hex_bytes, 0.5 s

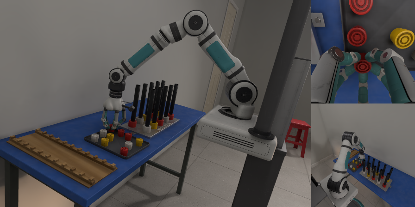R -144 432 1043, 0 100 0, -99 0 -14, 25, tips 0 -20 145, 19 -6 146, 12 16 146, -12 17 146, -20 -7 145. Base. Camera 475, 4 26 96, 99 -17 0

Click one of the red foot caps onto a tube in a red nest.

7867712B1800800800EFA800800800800800800800800800800800800800800800800800800
